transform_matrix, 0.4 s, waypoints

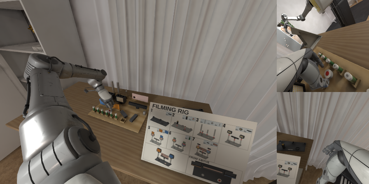R 649 -147 321, -10 28 -95, 98 21 -4, 104, tips 9 -10 133, 25 112 135, 7 113 135, -11 113 131. L 374 658 47, 12 -6 -99, -4 100 -7, 25, tips 14 -21 134, 16 -79 136, 7 -47 80, -11 -43 71. Base. Head 46 33. Camera 121 71 586, 58 61 -55, 72 -69 0
right matrix: -0.194 0.976 -0.099 0.649 0.936 0.214 0.280 -0.147 0.294 -0.038 -0.955 0.321; gripper: 0.104; thumb: 0.009 -0.010 0.133; index: 0.025 0.112 0.135; middle: 0.007 0.113 0.135; ring: -0.011 0.113 0.131
left matrix: -0.991 -0.045 0.122 0.374 -0.053 0.996 -0.065 0.658 -0.119 -0.071 -0.990 0.047; gripper: 0.025; thumb: 0.014 -0.021 0.134; index: 0.016 -0.079 0.136; middle: 0.007 -0.047 0.080; ring: -0.011 -0.043 0.071
base: 0.000 0.000 0.000
head: 0.809 0.572

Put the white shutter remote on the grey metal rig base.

left matrix: -0.991 -0.054 0.121 0.374 -0.062 0.996 -0.065 0.658 -0.117 -0.072 -0.990 0.027; thumb: 0.013 -0.022 0.135
